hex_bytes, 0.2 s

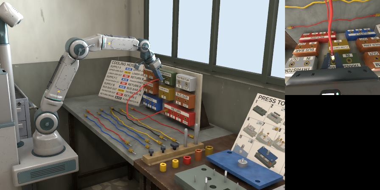R 99 347 1699, 45 85 27, -52 0 85, 14. Base. Camera 611, 0 25 97, 100 0 0

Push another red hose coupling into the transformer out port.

76B7FA855800800800FFF800800800
